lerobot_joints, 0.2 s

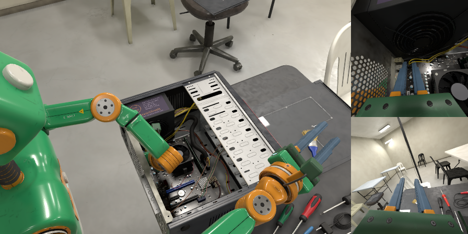R joints 135 39 -142 68 -125 -4 100, 630 -220 397, 96 28 -4, 23 -86 -45, 27. L joints 97 -10 -127 65 -78 99 152, 367 126 43, -5 67 -74, 99 -5 -11, 12. Torso joints 674. Camera 198 -420 908, 28 57 -77, 89 -45 0
{"right_j1.pos": 134.8, "right_j2.pos": 38.5, "right_j3.pos": -141.9, "right_j4.pos": 68.1, "right_j5.pos": -125.0, "right_j6.pos": -3.7, "right_j7.pos": 99.9, "right_grip.pos": 34, "left_j1.pos": 97.3, "left_j2.pos": -9.6, "left_j3.pos": -127.3, "left_j4.pos": 64.5, "left_j5.pos": -78.2, "left_j6.pos": 99.4, "left_j7.pos": 152.1, "left_grip.pos": 15, "t1.pos": 673.9}

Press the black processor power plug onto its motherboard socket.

{"right_j1.pos": 134.7, "right_j2.pos": 37.4, "right_j3.pos": -143.0, "right_j4.pos": 66.9, "right_j5.pos": -124.7, "right_j6.pos": -4.4, "right_j7.pos": 100.8, "right_grip.pos": 34, "left_j1.pos": 96.4, "left_j2.pos": -9.0, "left_j3.pos": -127.6, "left_j4.pos": 64.2, "left_j5.pos": -78.6, "left_j6.pos": 98.0, "left_j7.pos": 151.6, "left_grip.pos": 11, "t1.pos": 672.9}
